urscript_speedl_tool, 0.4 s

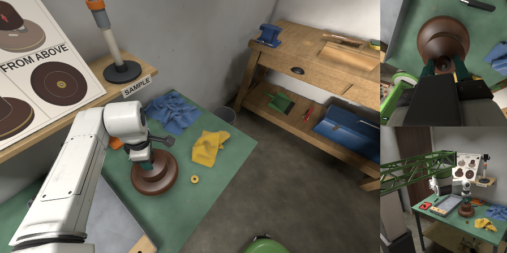R -144 489 220, 0 100 0, -12 0 99, 50. Base. Head -40 53. Camera 631, 0 80 60, 100 0 0

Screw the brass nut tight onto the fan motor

speedl(in_tool([-0.017, -0.007, -0.095, 0.00, -0.01, -0.03]), a=5)
rq_move(121)
set_base([0.000, 0.000, 0.000])
set_head([0.00, 0.00])
